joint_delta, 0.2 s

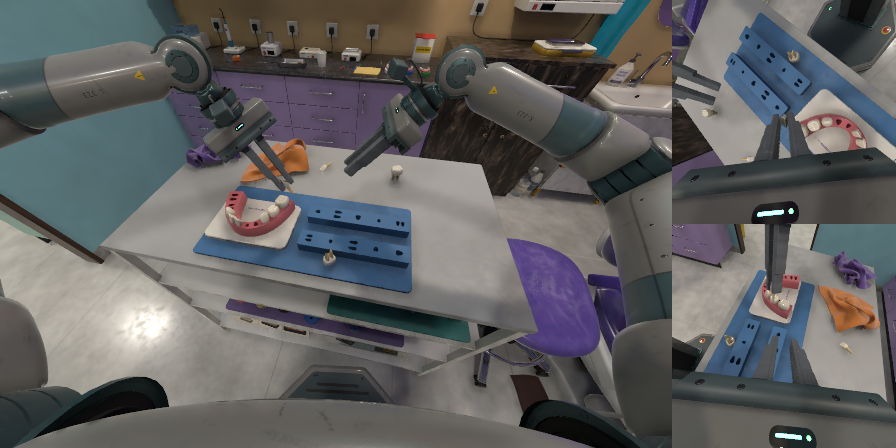R joints 85 37 -70 107 -75 68 -21, 579 -11 187, 0 66 -75, 100 0 0, 22. L joints 102 50 -90 116 -70 71 -76, 539 145 165, 2 -43 -90, -63 69 -34, 14. Torso joints 651. Base. Camera 132 4 511, 63 3 -77, 5 -100 0

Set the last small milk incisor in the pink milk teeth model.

L554512432543461579803486 B500500500
